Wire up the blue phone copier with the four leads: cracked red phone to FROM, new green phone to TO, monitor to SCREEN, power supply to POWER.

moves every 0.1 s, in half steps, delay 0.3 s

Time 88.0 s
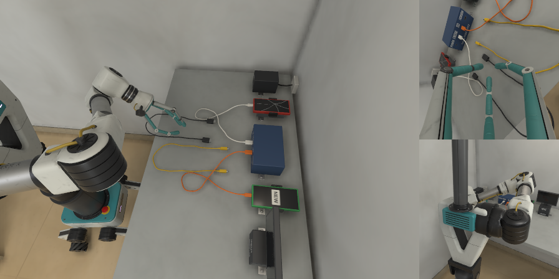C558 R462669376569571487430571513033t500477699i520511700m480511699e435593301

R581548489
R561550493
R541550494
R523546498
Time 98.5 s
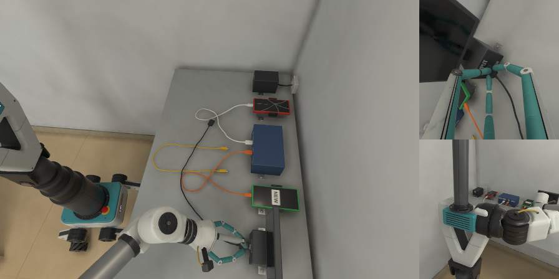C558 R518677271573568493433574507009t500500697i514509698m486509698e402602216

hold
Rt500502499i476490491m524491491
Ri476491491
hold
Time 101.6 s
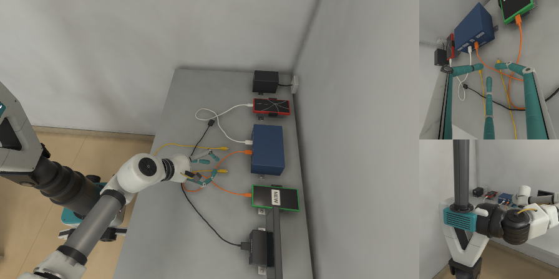C558 R493667337558570543445572457033t500478699i520511699m480512699e412593227

R467528632499452503500
R470532616500462500500
R477530588500476500500
R482522557
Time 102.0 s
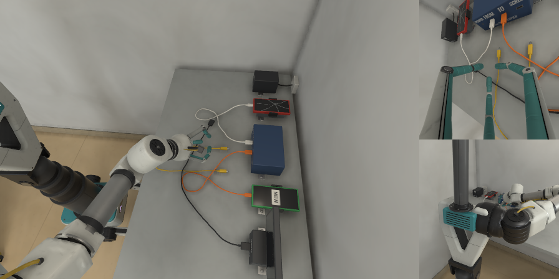C558 R487668360544570556457571444033t500478699i520511699m480512699e420589240

hold
hold
R496500506
hold
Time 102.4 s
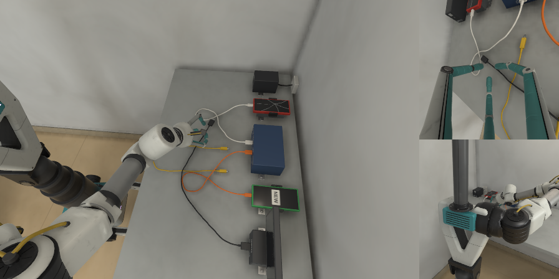C558 R483673376534571562467571438033t500478699i520511699m480512699e426588251

hold
hold
hold
hold
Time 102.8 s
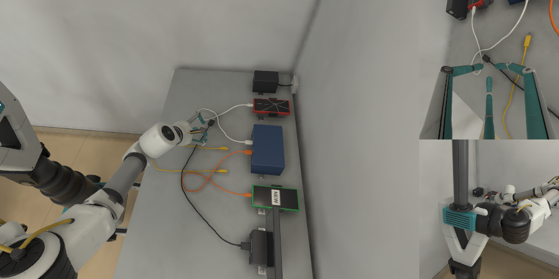C558 R482673377533570563467571438033t500478699i520511699m480512699e427589252

hold
R515510533
R532522564
R543534588498498501500
R545542591
R535544574
R523550553
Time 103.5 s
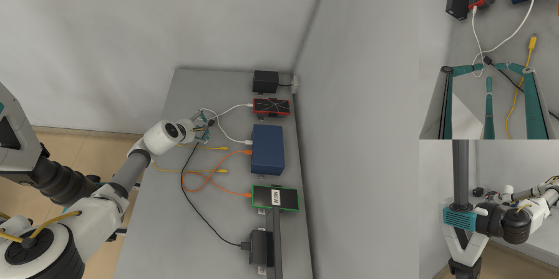C558 R484675380533570563467571438033t500478699i520511699m480512699e429590256

R514550529
R507542514
R501528506
hold
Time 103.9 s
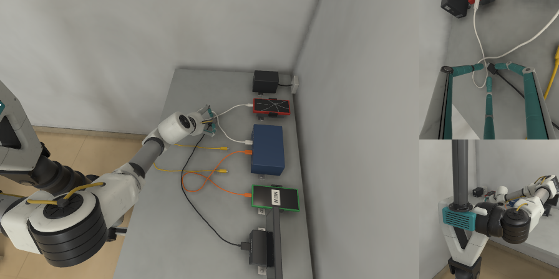C558 R491683393532571562467570437033t500478699i520511699m480512699e433594270

R497510504i501502501
Ri500504501m499504501
hold
R499508503t500505500i496501501m503501501
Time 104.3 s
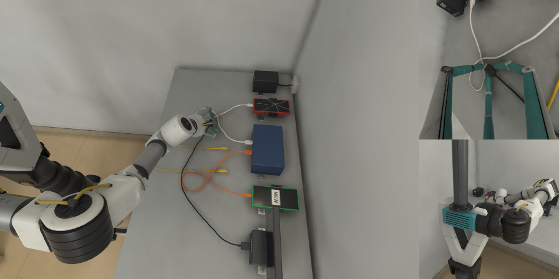C558 R491686394533571563467571437030t500478699i520509699m481509698e434598271

hold
Rt500505500i496501501m503501501
Rt500505500i496501501m504502501
Ri500504501m500504501
Rt500505500
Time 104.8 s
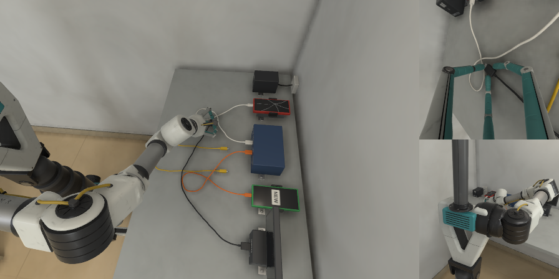C558 R491687394533571563467571437023t500482699i516506699m483506698e434599272

Rt500505500
Rt500505500
Rt500505500
Rt500505500
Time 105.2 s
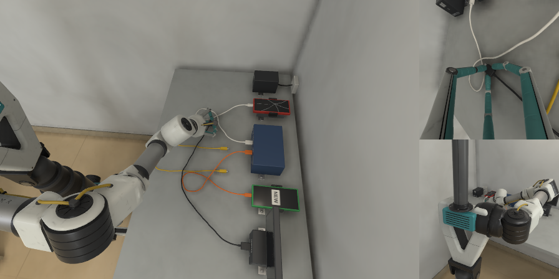C558 R492687394533571563468571437018t500487699i515505699m484506699e434599272

Rt500501499i497502500m503502500
Rt500505498i491498498m508499499
Rt500508496i486495496m513495496
Rt500510496i485495495m514495496
R498500501m514496496
R498492501t500508497
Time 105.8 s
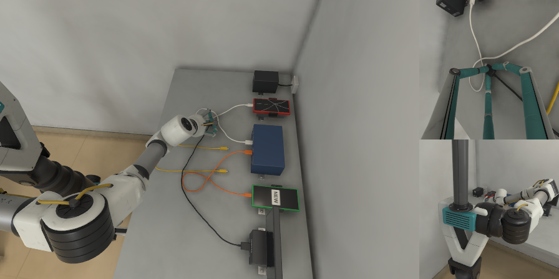C558 R492687394533571563468571437013t500493699i515505699m485505699e434599272

R498482501
R496472502m514496495
R496464502
R496462502t500504499i485495495m515495495
R496468502
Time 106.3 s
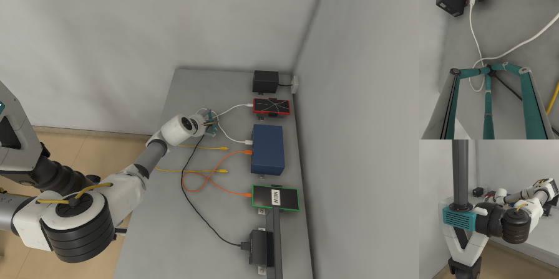C558 R492686394533571563467570437010t500497697i514505699m485506699e434598272

R498474501
R496484502
hold
Rt500503499i484496495m516495495
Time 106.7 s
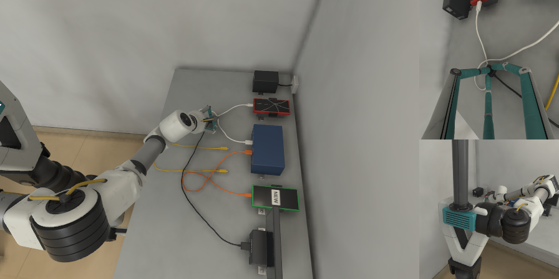C558 R492681394533571562467571437010t500496698i514505699m485506699e434593272

hold
Rm516496495
hold
hold
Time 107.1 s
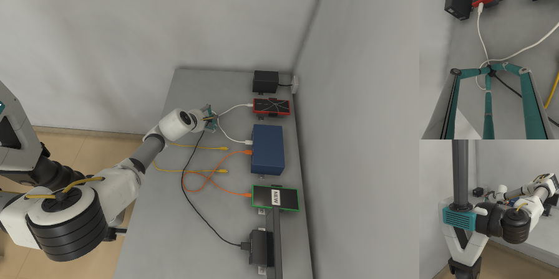C558 R492680394533571562467570437010t500496698i514505699m485506699e433591272

R502474486500516500500
R507452468502530499500i484496494
R511440448501544497500
R515444438501550497500i484497494
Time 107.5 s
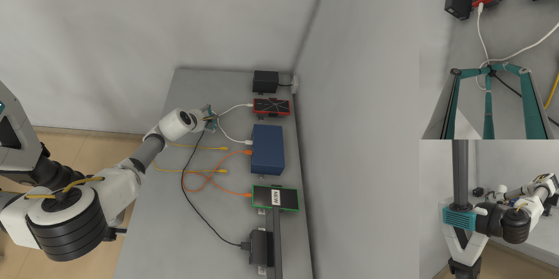C558 R492680394533571562467570437010t500496698i514506699m485506699e433591272

R520460429501552497500i484497495m516497495
R523476423501552497500t500502500
R526488415501552497500
R527494412501554497500i484497495
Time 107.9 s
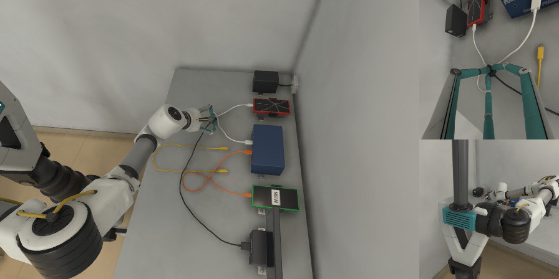C558 R494672386546571554455571446010t500497698i514506699m485506699e432593265

R527496412501554497500
R528498414501554497500
R528498414501552497500m516497494
R530498413501552497500
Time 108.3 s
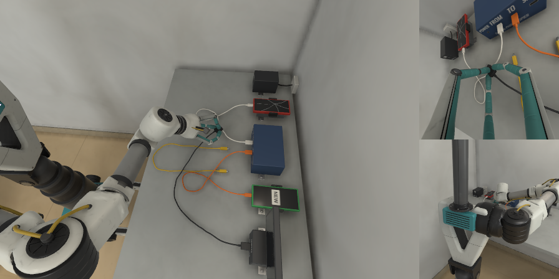C558 R499670374558570542444572459010t500496698i514506699m485506699e431596259

R530498413501552497500
R532502417501552497500
R537514432499554498500i483498494
R542528449499552498500
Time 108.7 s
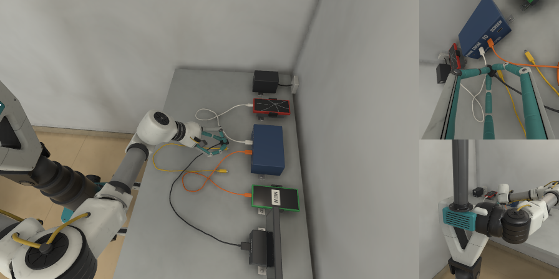C558 R505670357569569522435573479010t500497698i514506699m485507698e430598256

R548538471499548498500
R551540487499540498500
R550530494499526498500
R545516497m517497494
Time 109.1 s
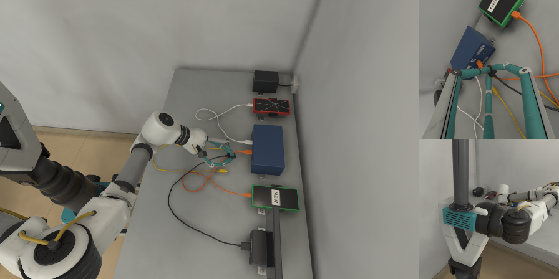C558 R511672345573568503432573498010t500497698i514507699m485507698e431601258

R530504499
hold
R505498502
hold
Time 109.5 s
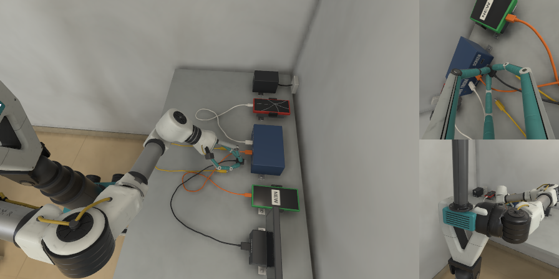C558 R519677343573568492433574507010t500497698i514507699m485507698e433605266

hold
hold
hold
hold
hold
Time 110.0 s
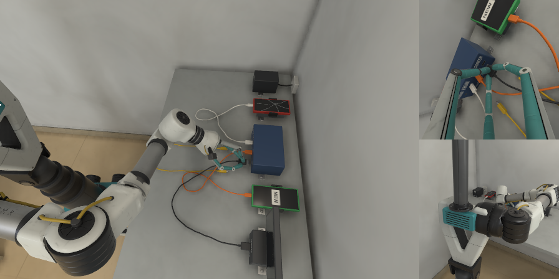C558 R521677343573568492433574507010t500497698i514507699m485507698e433605267

R502496499500502500500
R505496497
R508494498
R509496500
R509496500
R507498501
R509498500
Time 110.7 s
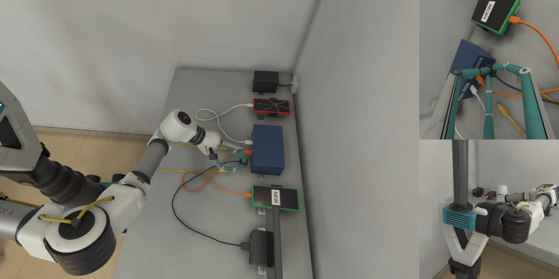C558 R522677342573568491433574508010t500497698i514507699m485507698e433605267

R512498501
R515496499
R515496499
R513496500i483496494
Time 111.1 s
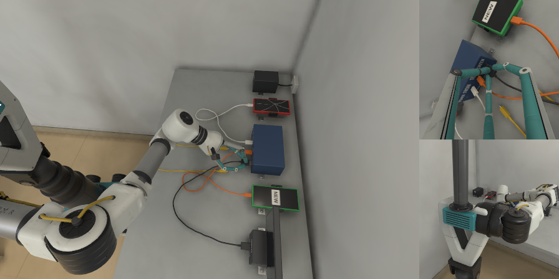C558 R523677342573568491433574508010t500497698i514507699m485507698e433605267

R511498499i483495494
Rt500499500i483494494
Rm516494495
hold
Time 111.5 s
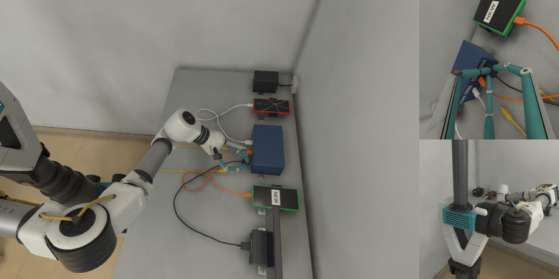C558 R525677342573568492433573508011t500498697i514509699m485509698e434606268

Ri483493494
Rt500502500i479490492m521492493
R508498498t500504499i475488490m524490491
R512498497t500505498m525490490
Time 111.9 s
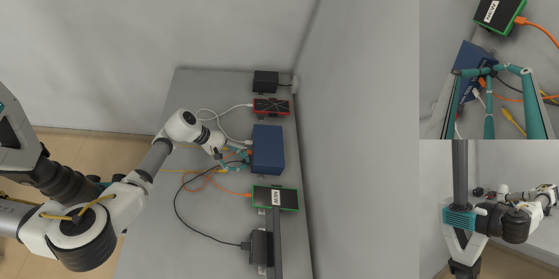C558 R525677342573568492432573508011t500497697i514509698m485509698e434606268

R514498498i476490491
R516500497t500503499m523491492
hold
hold
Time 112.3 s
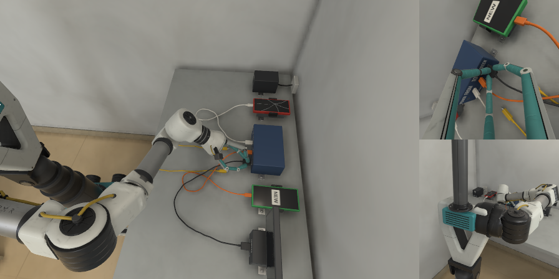C558 R525677342573568492432573508010t500499697i514509698m486509698e434606268

Rm523491491
hold
Rt500501500
hold
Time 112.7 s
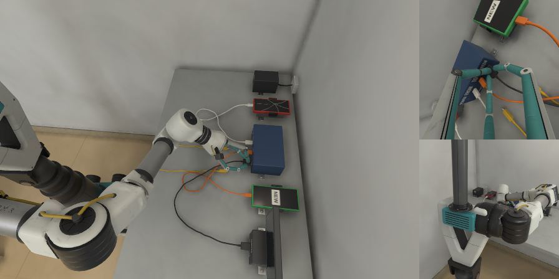C558 R526677342573568492432573508010t500500697i514510698m486509698e434606268

Rt500502499i475488490m527488489
R514498496t500504499i473487489m528488488
R515498495m528489489
Rm527489489
R514498496
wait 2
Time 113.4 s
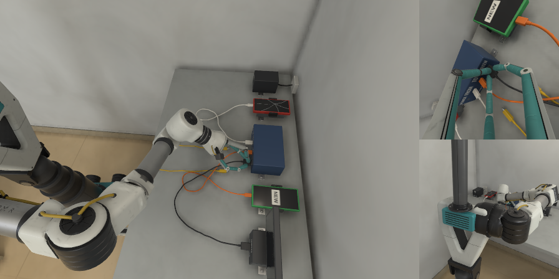C558 R526677342573568492432573508009t500499697i514508698m486509698e434606269

R507498497t500503499i479491492m520491493
R503498496t500501500i493497498m507497498
R498498496t500499500i501500500m499500500
R492498497t500498500i501500500m499500500
R488498499t500497500i501501500m499500500
R483496501t500497500i502501500m499501500
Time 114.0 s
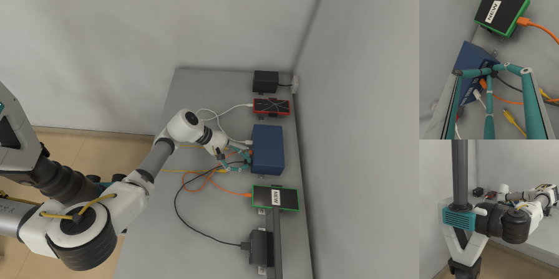C558 R527677342573568492432573508010t500500697i515509698m486510698e434606268

R481484502t500492500i505503500m496504500
R479466503t500483501i507504500m492506500
R471440505t500484502i505503501m492505501e498464486
R458426509t500495502i499499501m501498501e497452488
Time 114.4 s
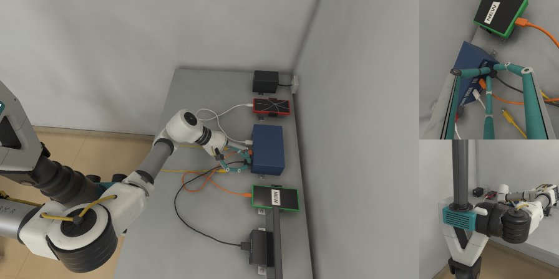C558 R526677341573568491433574508016t500497697i516510699m482510698e434606268

R432438525500498500500i495496501m508494501
R409462542i496497500m510494500
R390486558500496500500i496497500m504497500
R383500566t500502499i497498499m502499499
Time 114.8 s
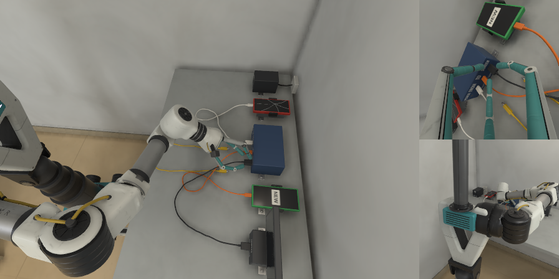C558 R522671342573568492433574508037t500480699i522513699m475515699e433602266

R382510569499494498500t500507498i491495497m507496497
R382518569t500499500i498500500m501499500
R392532562499496498500t500497501i501501501
R406542553500496500500e509524547
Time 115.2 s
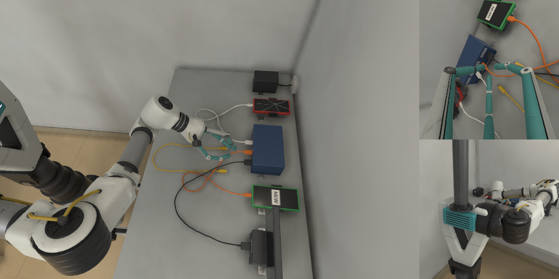C558 R507666349574567493433574507023t500483699i516509699m484509699e433599267

R426540541
R448530531
R469518519
R483508510
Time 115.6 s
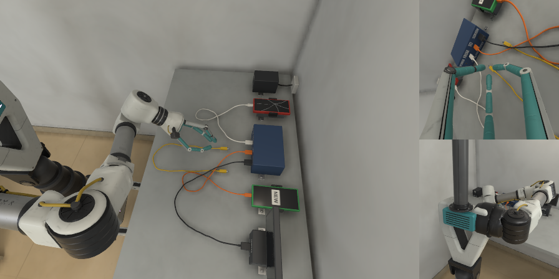C558 R491670359574567495434575505021t500483699i514509699m485508699e435602274

hold
hold
hold
hold
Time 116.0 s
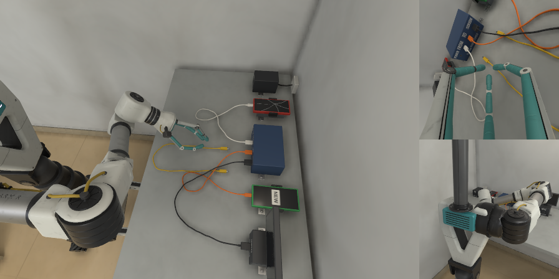C558 R484675363574567495433574505021t500483700i515509699m485508699e436604278

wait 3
R536508501
R571520500497498499500
R597532499
R597538499
R577544499
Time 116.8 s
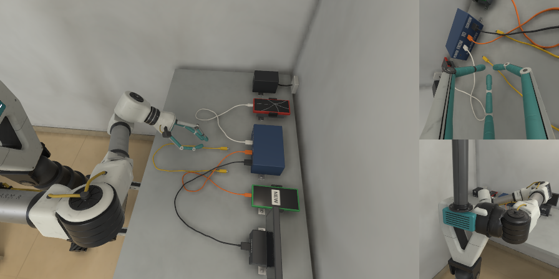C558 R485675363574567496433574505021t500483700i515509699m485508699e436604278

R555548499500498500500
R533546500
R516542501
R505528502
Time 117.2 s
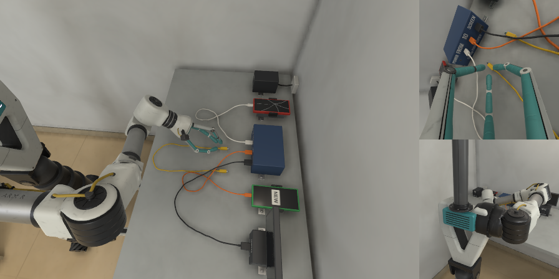C558 R499681362574567495433574504021t500483700i515509699m485508699e436607279

hold
hold
Ri500504501m499504501
Ri500505502m499505502
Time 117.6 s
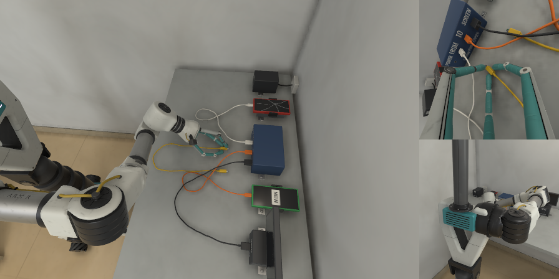C558 R504687363574567496433574503020t500483700i515506699m486506699e436611280

Rt500505500i496502501m503502501
hold
Rt500505500i495501501m504501501
Rt500505500i496501501m503501501
Rt500505500i500504501m499504501
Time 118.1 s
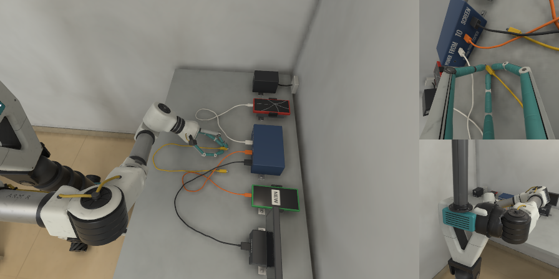C558 R503687363574567496433575503018t500483700i514505699m486505698e436611280

Rt500501500i498503500m501503501
Rt500504498i493499498m506500498
Rt500508496i488496496m511496496
R499500498t500509496i486496495m513496495
R497492499m512496496
